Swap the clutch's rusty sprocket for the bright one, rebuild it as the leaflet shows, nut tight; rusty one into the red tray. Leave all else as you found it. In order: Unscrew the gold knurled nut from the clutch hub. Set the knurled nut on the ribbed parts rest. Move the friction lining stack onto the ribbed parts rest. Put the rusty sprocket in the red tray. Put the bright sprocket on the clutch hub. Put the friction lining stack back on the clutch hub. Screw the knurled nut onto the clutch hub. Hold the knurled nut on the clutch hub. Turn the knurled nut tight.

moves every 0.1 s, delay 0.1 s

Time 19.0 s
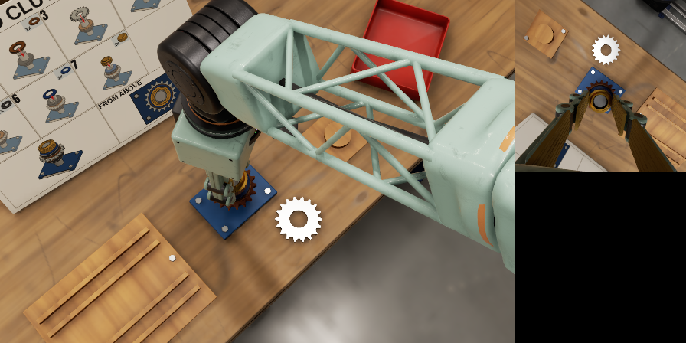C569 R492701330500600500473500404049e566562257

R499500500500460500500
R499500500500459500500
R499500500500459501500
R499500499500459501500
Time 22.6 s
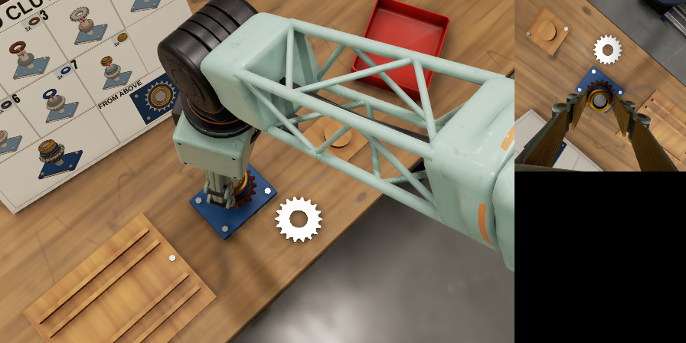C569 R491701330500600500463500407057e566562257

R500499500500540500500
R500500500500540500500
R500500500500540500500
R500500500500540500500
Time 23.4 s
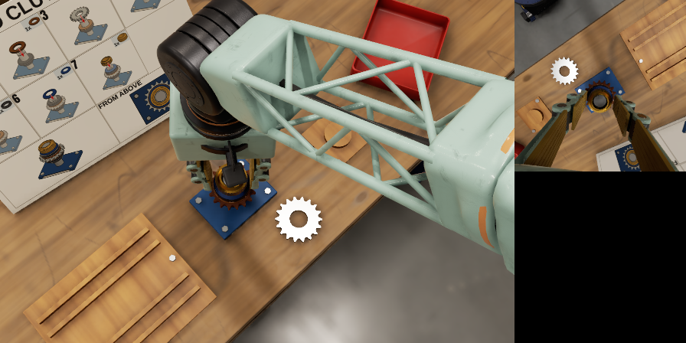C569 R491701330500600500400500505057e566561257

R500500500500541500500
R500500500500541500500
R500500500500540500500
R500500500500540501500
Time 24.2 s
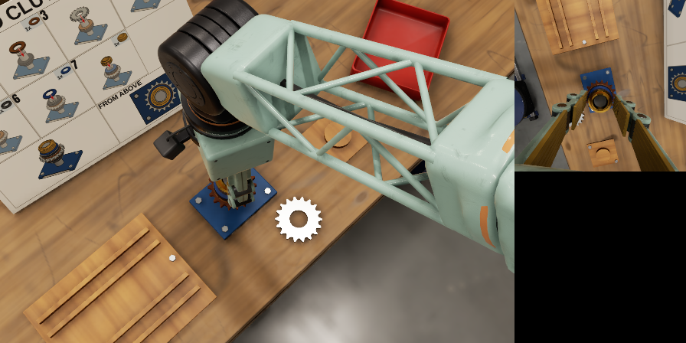C569 R491701330500600500472500596057e566561257

R501500500500540500500
R500500499500541500500
R500500500500541500500
R500500500500533500500
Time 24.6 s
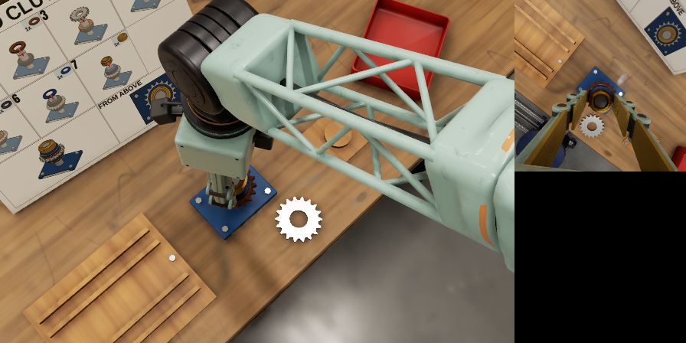C569 R491701330500600500533500595057e566561257

R500500500500516500500
hold
hold
R500500500500500500460
R500500500500500500460
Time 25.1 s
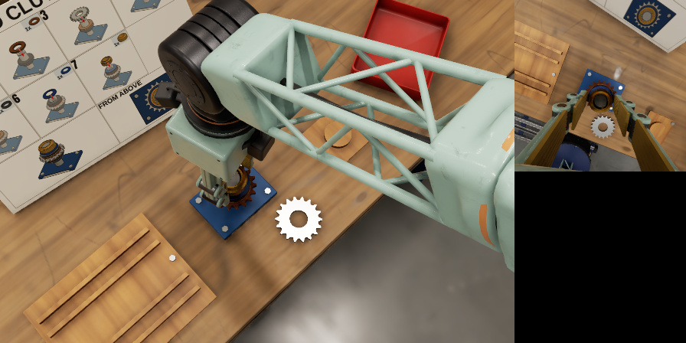C569 R491701330500600500553500585057e566561257

R500500500500500500460
R500500500500500500460
R500500499500500500490
R500500500500500500490
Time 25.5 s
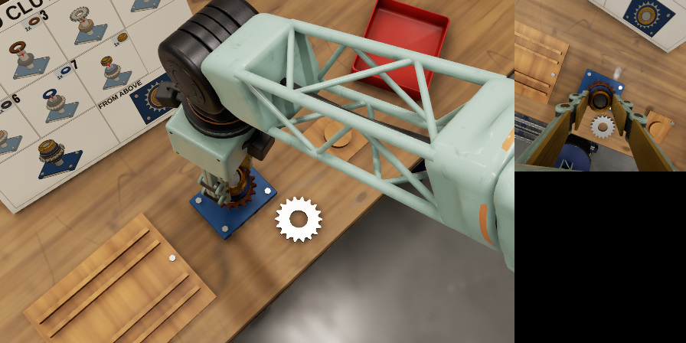C569 R492701330500600500553500585049e566561257

R500500500500500500490
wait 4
R499500499500482500500
R499500499500465500500
R500500500500459500500
R500500500500459500500
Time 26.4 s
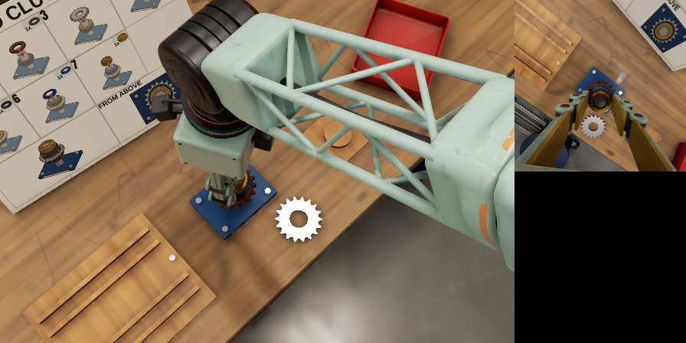C569 R492701330500600500522500597049e566562257

R500500500500459500500
R499500499500460500500
R499500499500460500500
R500500500500459500500
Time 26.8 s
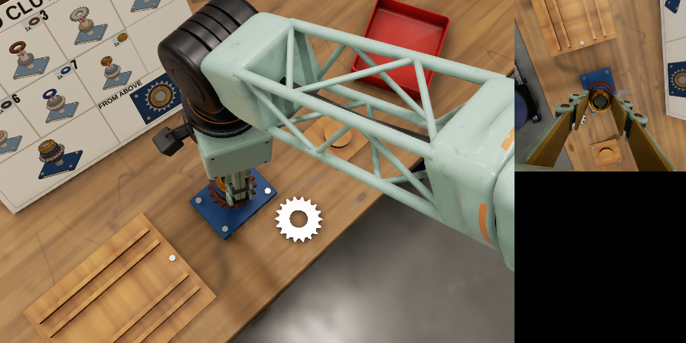C569 R492701330500600500462500592049e566562257

R500500500500459500500
R500500500500460500500
R499500499500460500500
R499500499500459500500
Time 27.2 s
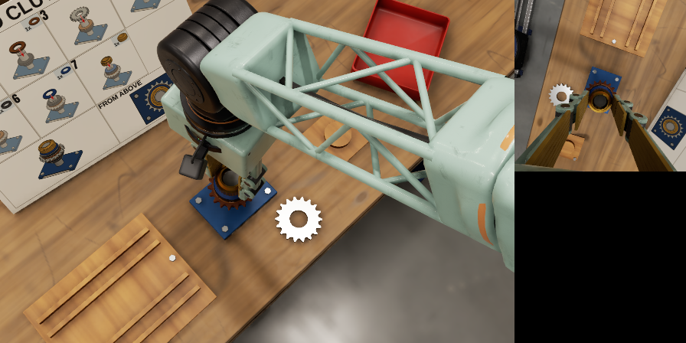C569 R492701330500600500415500553049e566562257

R500500500500459500500
R500500500500460501500
R500500500500460501500
R499500499500459500500
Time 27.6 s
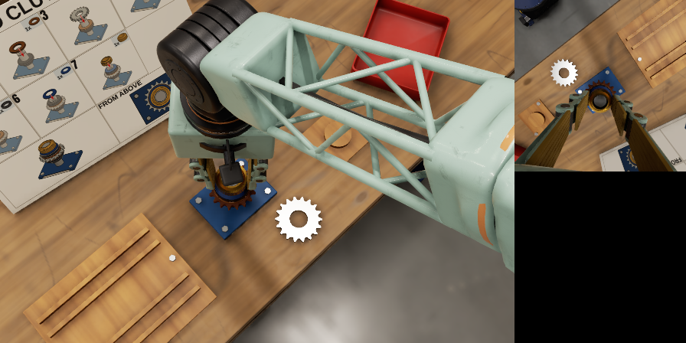C569 R492701330500600500400500494049e566562257

R499500499500459501500
R499500500500460501500
R500500500500460500500
R500500500500459500500
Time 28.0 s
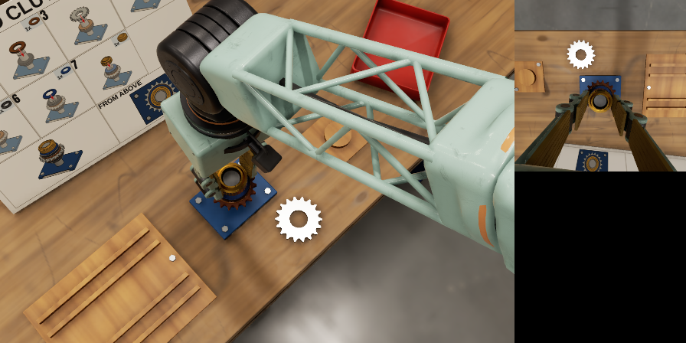C569 R492701330500600500422500437049e566562257

R499500500500459501500
R499500500500460501500
R499500500500460500500
R499500500500459500500
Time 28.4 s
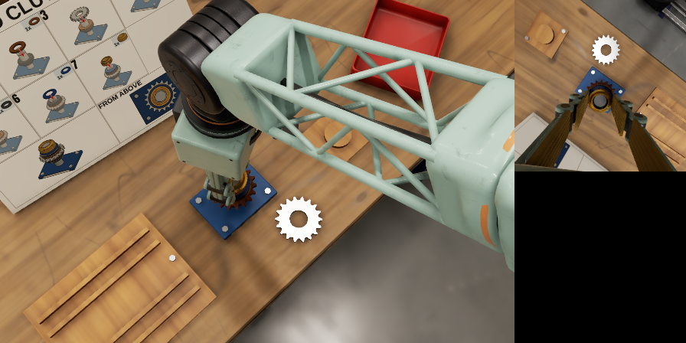C569 R492701330500600500465500406049e566561257

R499500500500459500500
R499500500500460501500
R499500500500460501500
R499500500500459500500
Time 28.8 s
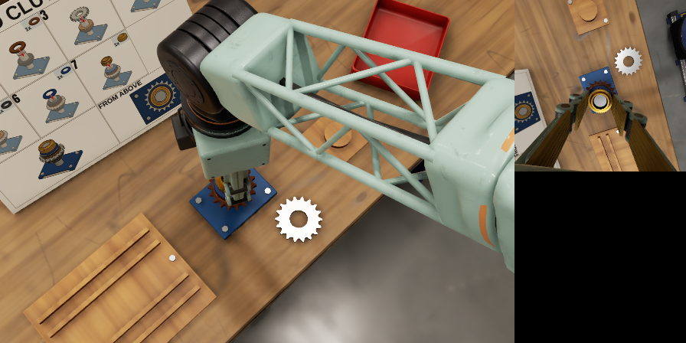C569 R492701330500600500526500403049e566562257

R499500499500459500500
R499500499500460500500
R499500500500460500500
R500500500500459500500
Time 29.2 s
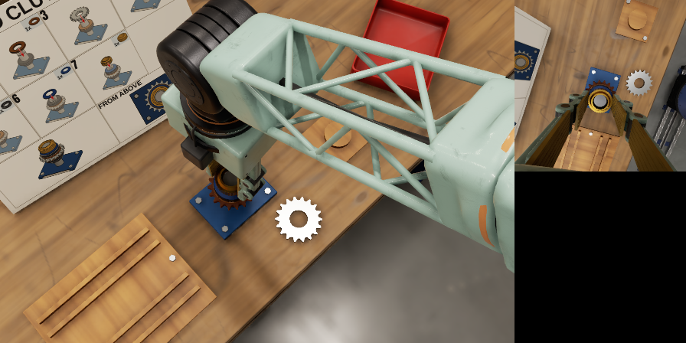C569 R492701330500600500582500442049e566561257

R500500500500459500500
R499500499500460500500
R499500499500460500500
R499500499500459500500
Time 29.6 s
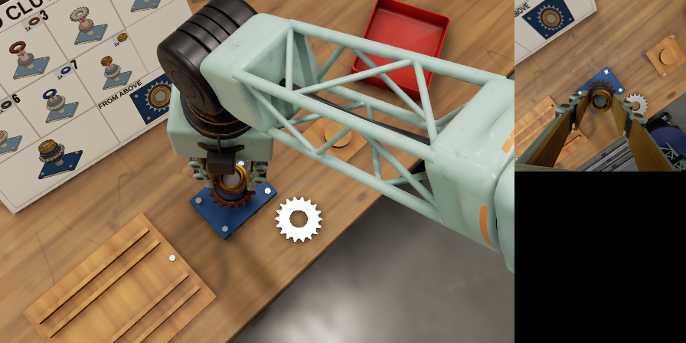C569 R492701330500600500600500501049e566561257

R500500500500459500500
R500500500500464500510
R500500500500480500508
R499500499
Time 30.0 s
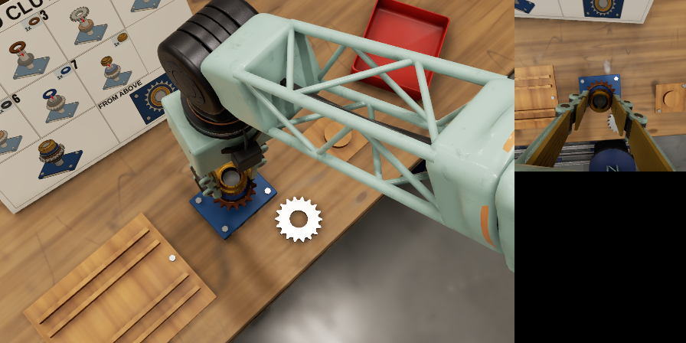C569 R492700330500600500585500553049e566561257

hold
R500500500500506500500
R501500501500521500500
R500500500500535500500
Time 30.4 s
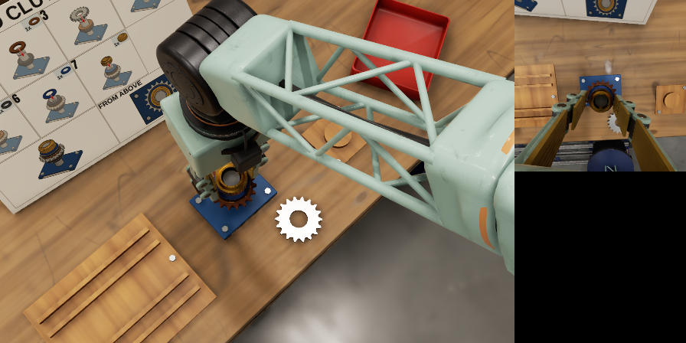C569 R491701330500600500585500552057e566561256

R500500500500540500500
R500500500500541500500
R500500500500541500500
R500500500500540500500
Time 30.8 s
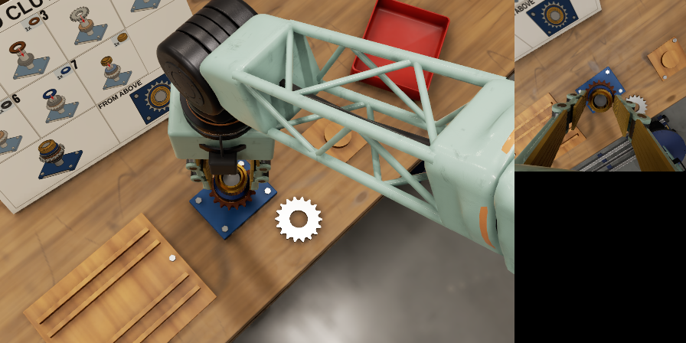C569 R491701330500600500599500490057e566561256

R500500500500540500500
R500500500500541500500
R500500500500541500500
R500500500500540500500
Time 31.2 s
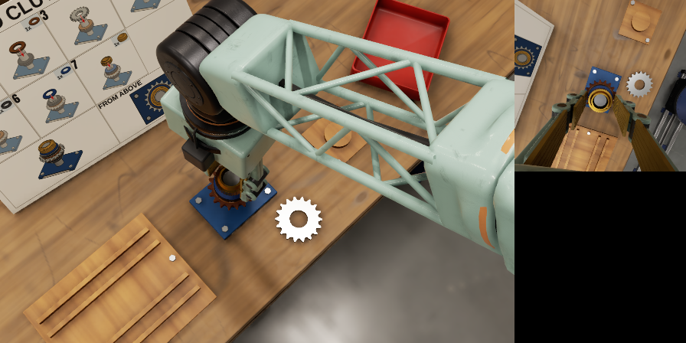C569 R491701330500600500575500434057e566561256

R500500500500540500500
R500500500500541501500
R500500500500541501500
R500500500499540500500
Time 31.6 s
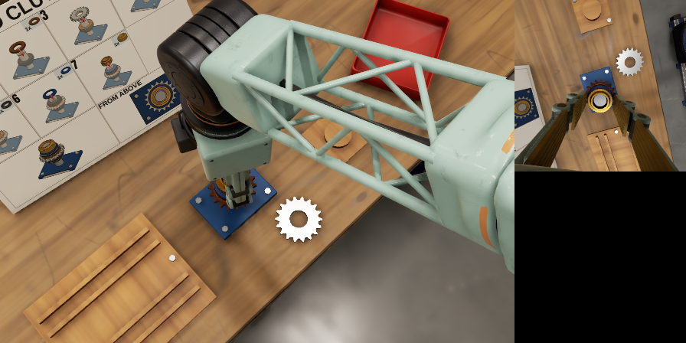C569 R491701330500600500523500403057e566561256

R499500500499540500500
R500500500500540500500
R501499500500541500500
R500500500500541500500
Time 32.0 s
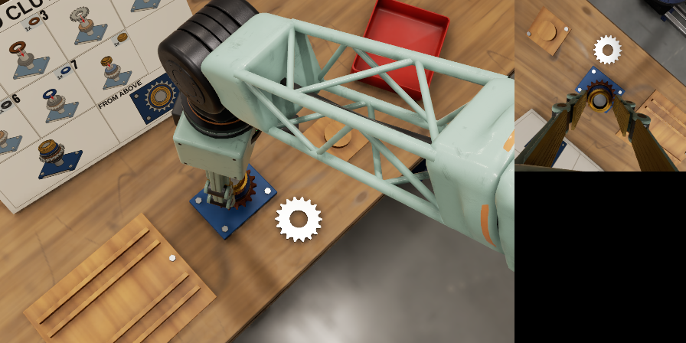C569 R491700330500600500463500407057e566561257

R500501500500540500500
R500500500500540500500
R500499500500540500500
R500500500500540500500
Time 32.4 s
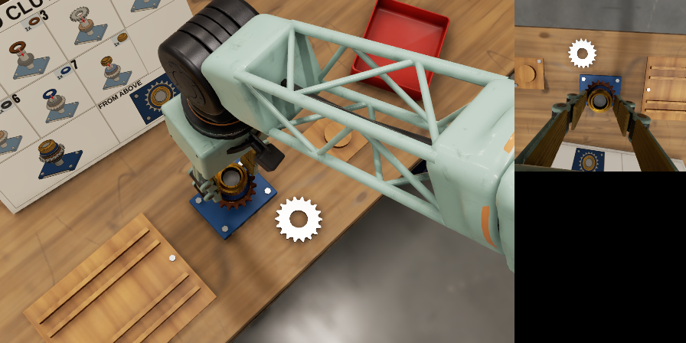C569 R491700330500600500416500446057e566561257

R500500500500541500500
R500500500499541500500
R500500500499541500500
R500500500500540500500
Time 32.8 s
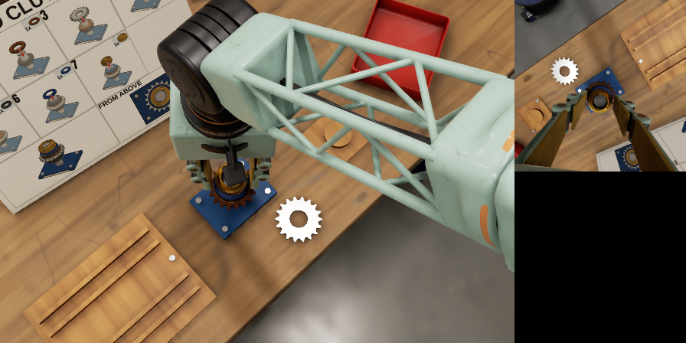C569 R491700330500600500400500505057e566561257

R500500500500540500500
R500500500500540500500
R500500500500541500500
R500500499500541500500
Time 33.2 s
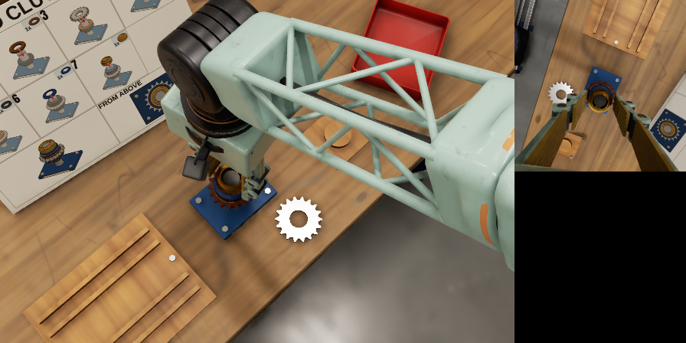C569 R492700330500600500421500562057e566561257

R500500500500540500500
R500500500500540500500
R500500500500540500500
R500500500500540500500
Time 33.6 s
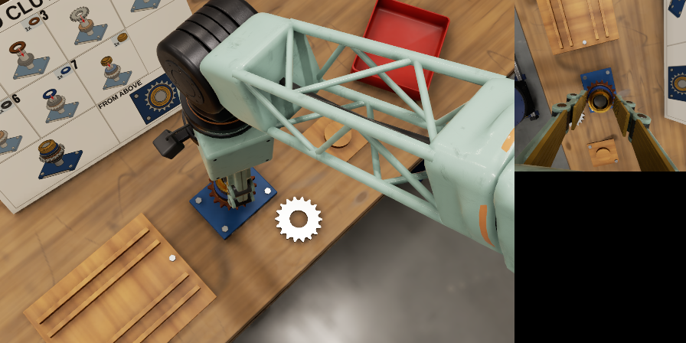C569 R491700330500600500472500596057e566561257

R500500500500541500500
R500500500500541500500
R500500500500540500500
R500500500500532500500
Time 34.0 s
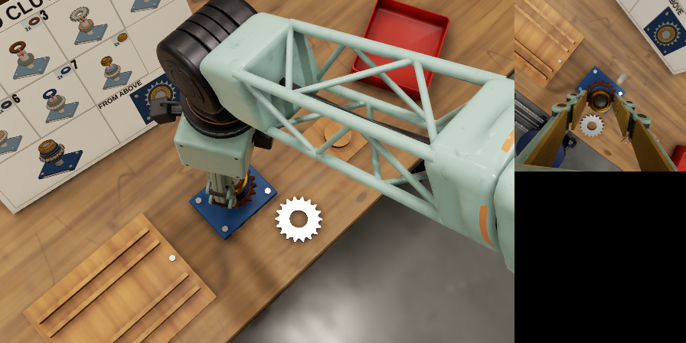C569 R492700330500600500525500597057e566561257

R500500500500517500500
R500500500
hold
R500500500500499500460
R500500500500499500460
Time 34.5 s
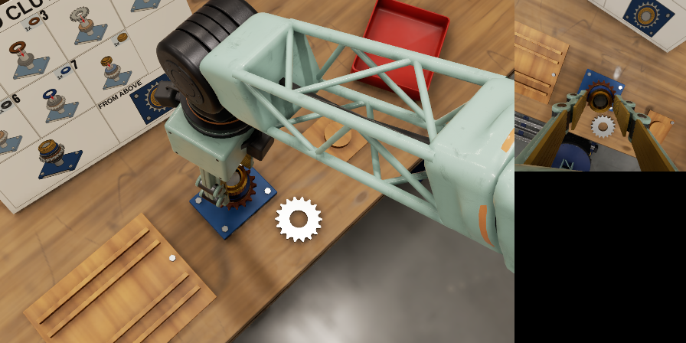C569 R491701330500600500553500585057e566561257

R500500500500500500460
hold
R500500499500500500490
R500500499500500500490
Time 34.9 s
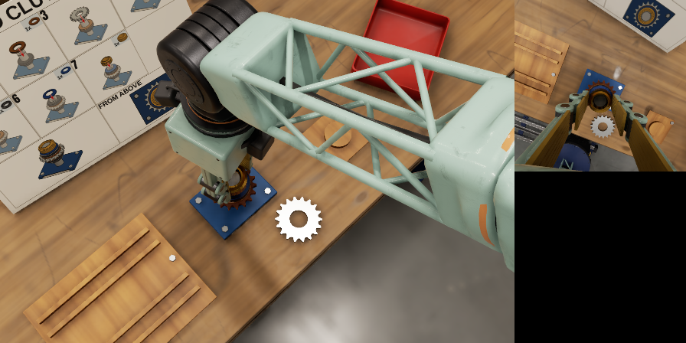C569 R492700330500600500553500585049e566561257

R500500499500500500490
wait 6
R500500499500483500500
R500500499500465500500
R500500499500459500500
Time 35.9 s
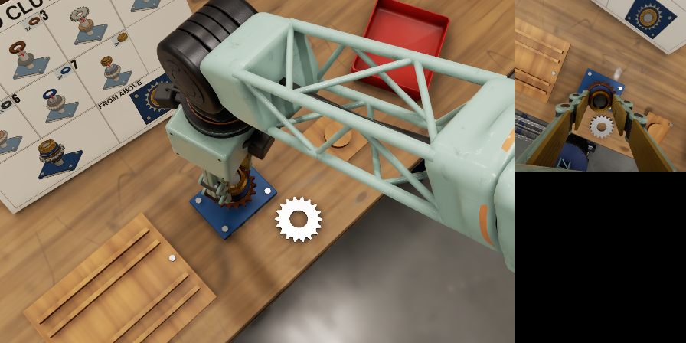C569 R492700330500600500545500590049e566561257

R500500499500459500500
R500500499500459500500
R500500500500459500500
R500500500500458500500
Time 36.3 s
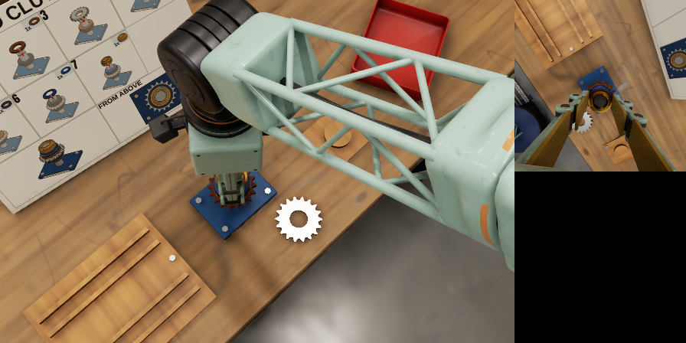C569 R492700330500600500485500599049e566561257

R500500500500459500500
R499500499500459500500
R499500499500459500500
R500500500500460500500
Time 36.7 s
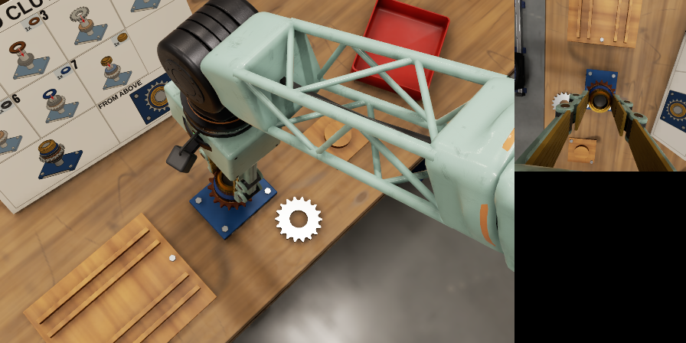C569 R492700330500600500430500571049e566561257

R500500500500460500500
R500500500500459500500
R499500500500459500500
R499500500500460500500
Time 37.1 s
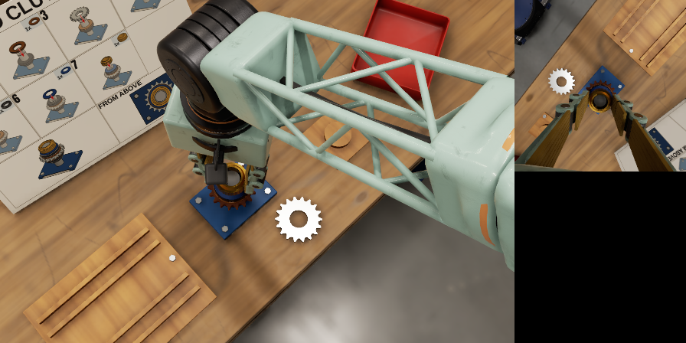C569 R492700330500600500401500517049e566561257

R499500500500460500500
R500500500500459500500
R499500500500459500500
R499500500500459500500
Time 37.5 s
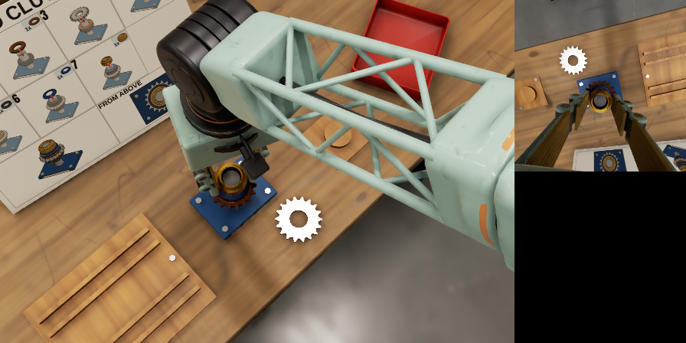C569 R492700330500600500410500457049e566561257

R499500500500459501500
R499500500500460501500
R499500500500460500500
R499500500500459500500
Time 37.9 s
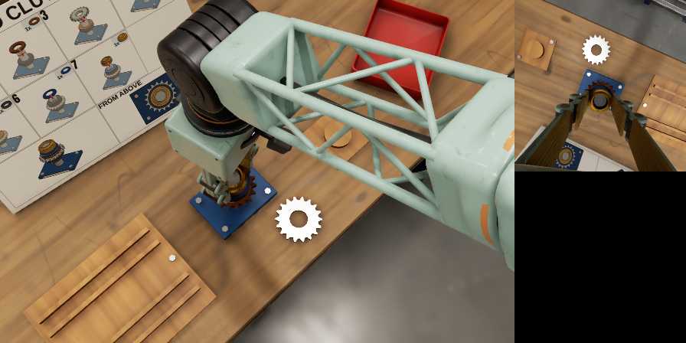C569 R492700330500600500451500413049e566561257

R499500500500459501500
R499500500500460501500
R499500500500460500500
R499500500500459500500
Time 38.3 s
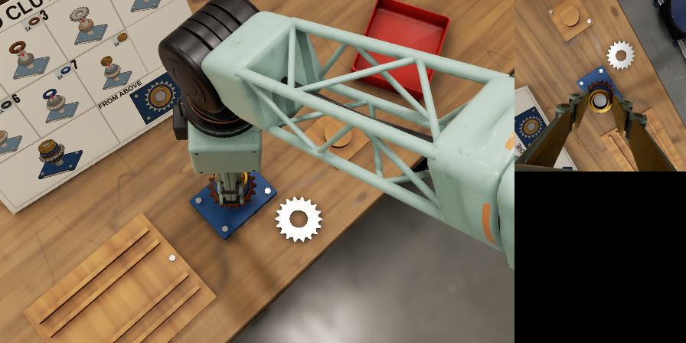C569 R492700330500600500511500401049e566561257

R499500499500459500500
R499500499500459501500
R499500499500459500500
R500500500500460500500
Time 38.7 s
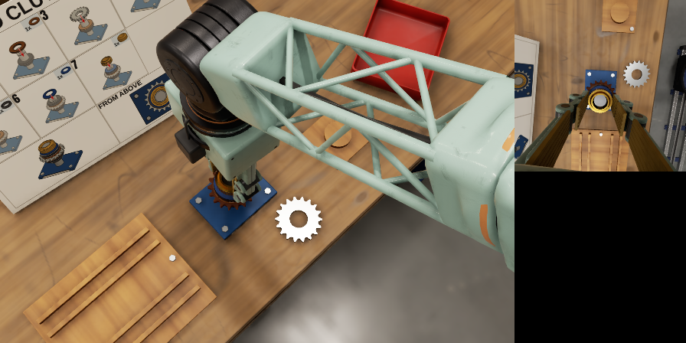C569 R492700330500600500567500426049e566561257

R499500499500460500500
R499500499500459501500
R499500499500459501500
R500500499500460500500
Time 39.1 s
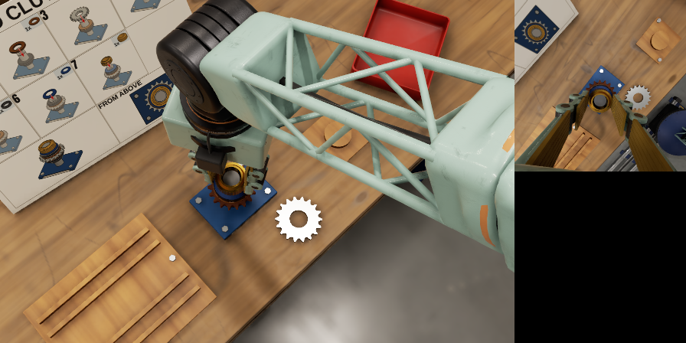C569 R492700330500600500598500478049e566561257

R500500499500460500500
R499500499500459500500
R499500499500464500510
R500500499500480500508
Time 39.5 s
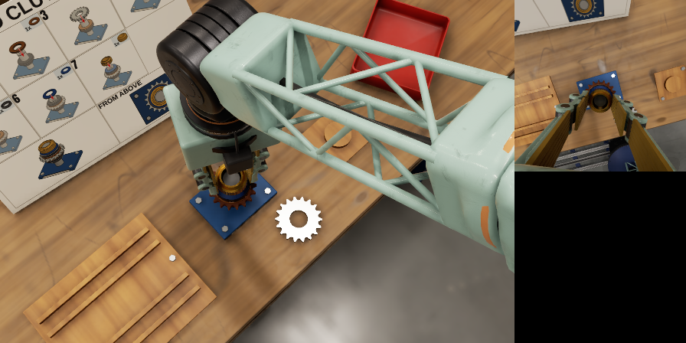C569 R492700330500600500592500539049e566561256

hold
hold
R500500501500506500500
R500500501499521500500
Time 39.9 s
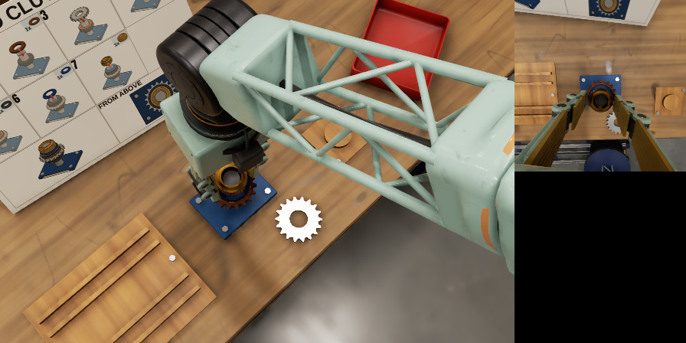C569 R491700330500600500584500554057e566561256

R500500500499535500500
R500500500500540500500
R500500499500541500500
R500500500500541500500
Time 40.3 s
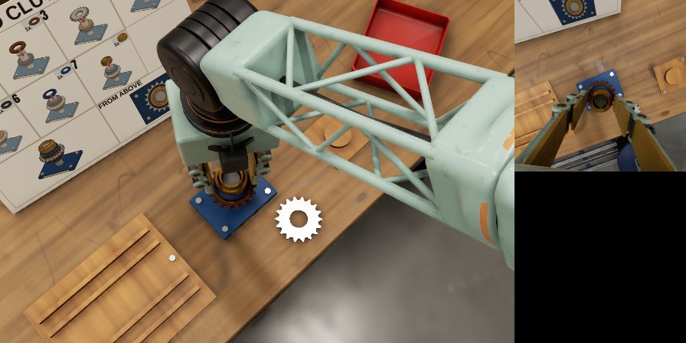C569 R491700330500600500599500513057e566561257

R500500500500540500500
R500500500500540500500
R500500500500540500500
R500500500500541500500
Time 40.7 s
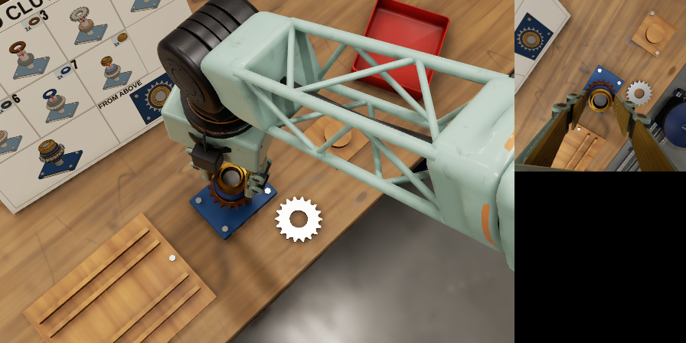C569 R491700330500600500592500461057e566561257

R500500500500541500500
R500500500500540500500
R500500500500540500500
R500500500500541500500
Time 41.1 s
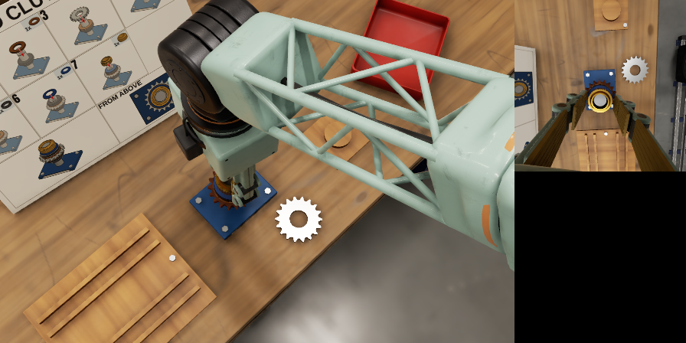C569 R491700330500600500545500411057e566561257

R500500500500541500500
R500500500500540500500
R500500500500540500500
R499500500500540500500
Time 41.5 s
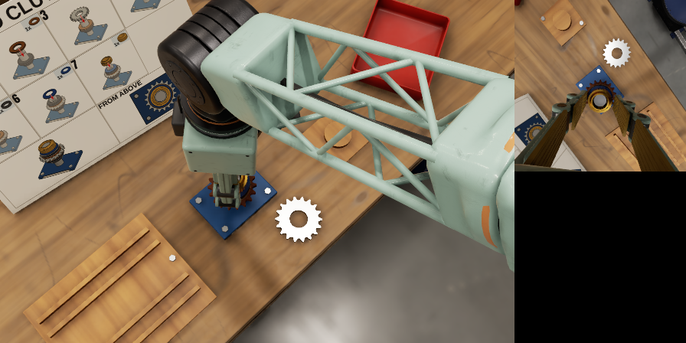C569 R492700330500600500485500401057e566561256

R499500500499541500500
R500500500499541500500
R501500500500540500500
R500500500500540500500
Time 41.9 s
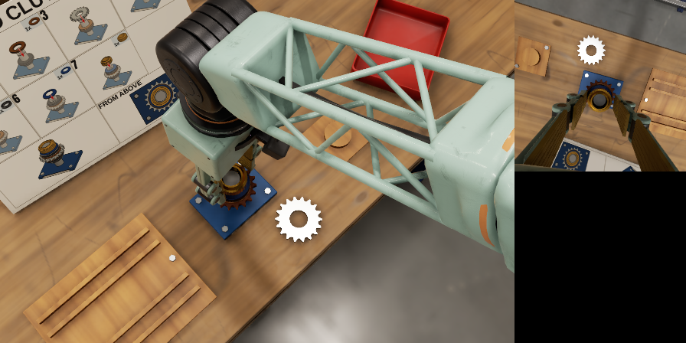C569 R491700330500600500430500428057e566561257

R500500500500540500500
R500500500500541500500
R500500499500541500500
R500500500500540500500
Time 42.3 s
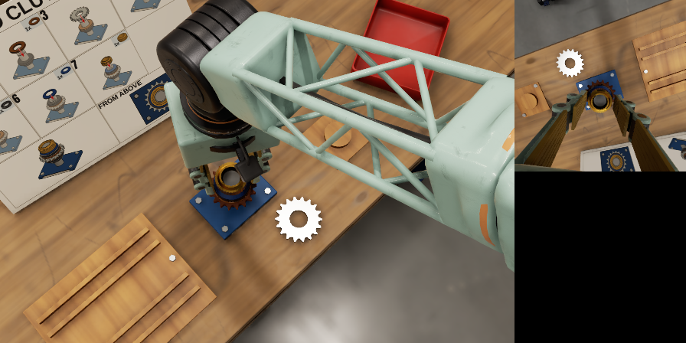C569 R491700330500600500402500482057e566561257

R500500500500540500500
R500500500500541500500
R500500500500541500500
R500500500500540500500
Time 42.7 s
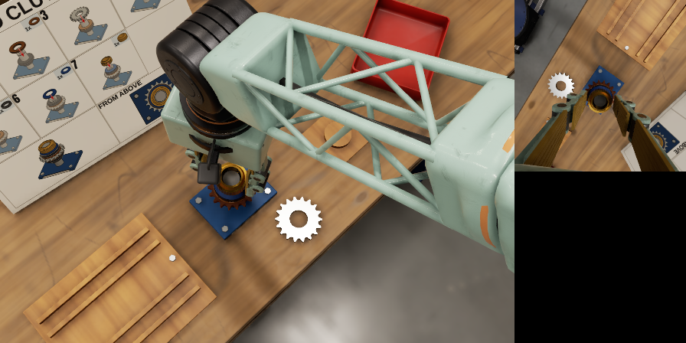C569 R491700330500600500409500542057e566561256

R500500500500540500500
R500499500500540500500
R500500500500540500500
R500500500500541501500
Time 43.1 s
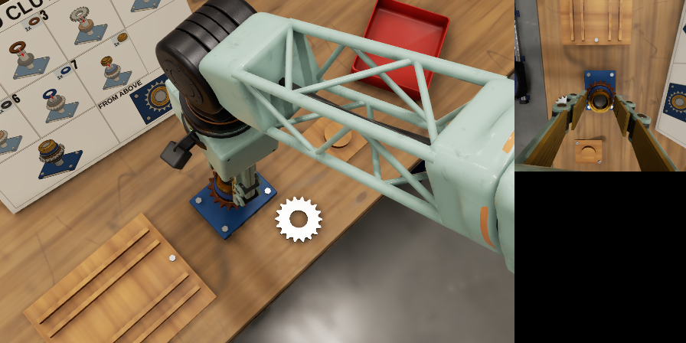C569 R491700330500600500450500587057e566561257

R500500500500541501500
R500500500500540500500
R500500500500540500500
R500500500500540500500
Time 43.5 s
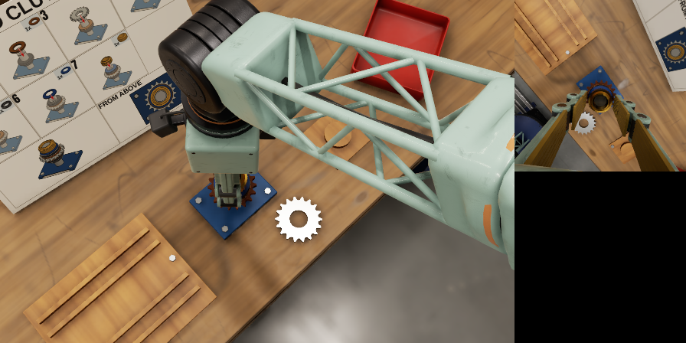C569 R491700330500600500510500600057e566561256

R500500500500533500500
R499500500500517500500
R500500500
hold
